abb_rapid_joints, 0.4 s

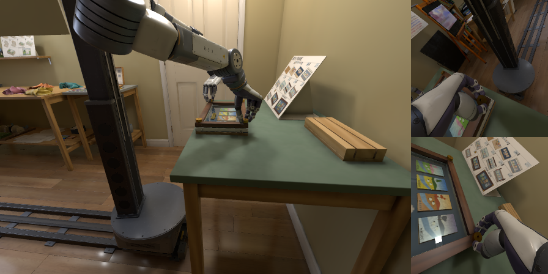R joints 28 59 -58 108 44 -40 19, 480 -241 863, 0 0 -100, 86 52 0, 17, tips 14 30 124, 24 62 125, 6 63 125, -10 42 56, -22 42 51. L joints 65 42 -100 96 108 -63 -95, 383 132 861, 0 0 -100, 73 69 0, 17, tips 16 -30 124, 24 -62 126, 7 -63 125, -10 -42 56, -22 -41 51. Torso joints 809. Base. Camera 302 -887 1078, 4 92 -40, 100 -6 -3
T_ROB_R: MoveAbsJ [27.5,59.4,-57.9,107.7,43.8,-40.3,19.1], vmax, fine, tool0;
T_ROB_R: g_MoveTo 17.2;
T_ROB_R: Set_thumb [13.7,30.2,123.7];
T_ROB_R: Set_index [24.2,62.0,124.8];
T_ROB_R: Set_middle [5.7,62.8,125.0];
T_ROB_R: Set_ring [-10.0,42.0,56.2];
T_ROB_R: Set_little [-21.7,41.7,50.9];
T_ROB_L: MoveAbsJ [65.0,41.8,-100.2,95.6,108.2,-62.7,-94.7], vmax, fine, tool0;
T_ROB_L: g_MoveTo 17.3;
T_ROB_L: Set_thumb [15.5,-29.7,124.1];
T_ROB_L: Set_index [24.1,-61.6,125.5];
T_ROB_L: Set_middle [6.5,-62.5,125.1];
T_ROB_L: Set_ring [-10.3,-41.9,56.4];
T_ROB_L: Set_little [-21.6,-40.9,51.4];
Set_torso [808.7];
Set_base [0.0,0.0,0.0];

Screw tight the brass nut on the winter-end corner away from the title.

T_ROB_R: MoveAbsJ [12.5,42.4,-40.6,113.3,7.1,-75.2,65.0], vmax, fine, tool0;
T_ROB_R: g_MoveTo 2.3;
T_ROB_R: Set_thumb [18.9,49.2,117.7];
T_ROB_R: Set_index [22.2,53.1,121.8];
T_ROB_R: Set_middle [5.4,53.6,120.9];
T_ROB_R: Set_ring [-10.0,42.6,55.6];
T_ROB_R: Set_little [-21.3,41.8,50.8];
T_ROB_L: MoveAbsJ [68.8,28.6,-104.7,88.7,103.0,-85.1,-124.8], vmax, fine, tool0;
T_ROB_L: g_MoveTo 2.6;
T_ROB_L: Set_thumb [16.4,-48.3,118.1];
T_ROB_L: Set_index [22.1,-50.8,121.9];
T_ROB_L: Set_middle [6.1,-52.3,120.8];
T_ROB_L: Set_ring [-10.0,-41.8,56.3];
T_ROB_L: Set_little [-20.9,-40.1,52.1];
Set_base [0.1,0.0,0.0];
